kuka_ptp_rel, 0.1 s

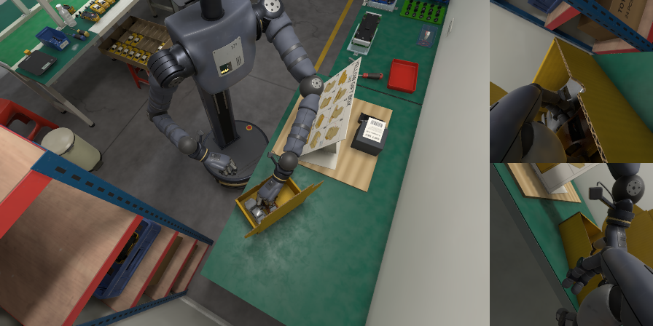R joints -26 19 12 135 47 -63 -50, 372 -231 864, 36 -3 -93, 62 75 22, 25, tips 15 27 124, 23 67 125, 6 67 125, -10 40 66, -21 40 59. L joints 64 1 -91 58 87 -29 -54, 580 -167 826, 36 -14 -92, 10 99 -12, 46, tips 14 -15 124, 24 -76 125, 6 -76 125, -10 -43 56, -22 -42 51. Torso joints 727. Base. Camera 759 -352 1815, -36 20 -91, 59 80 -6

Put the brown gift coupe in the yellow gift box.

R: PTP_REL {A1 -0.03, A2 0.02, A3 0.04, A4 0.00, A5 0.06, A6 0.02, A7 -0.02}
L: PTP_REL {A1 -0.01, A2 -0.16, A3 -0.01, A4 -0.14, A5 -0.05, A6 0.00, A7 0.04}
L: GRIP(30.8)
